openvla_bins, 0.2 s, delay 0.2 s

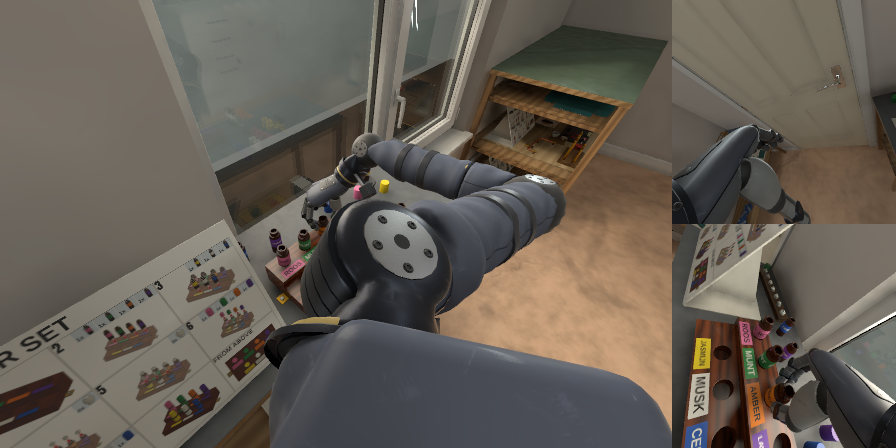R -32 -2 740, 0 69 72, -99 8 -8, 22, tips 15 28 124, 24 65 125, 6 66 125, -10 42 56, -22 42 51. L -452 323 -105, 0 69 72, 97 16 -16, 96, tips 15 12 123, 21 -106 124, 4 -106 125, -13 -107 122, -28 -104 102. Base. Head -77 46. Camera 624, 0 -69 -72

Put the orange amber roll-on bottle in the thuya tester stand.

128 123 123 128 128 128 77 128 125 128 128 131 128 128 131 128 128 128 128 128 128 128 128 128 128 128 128 128 255 128 128 128 128 128 128 128 128 128 128 128 128 128 128 128 128 128 128 128 128
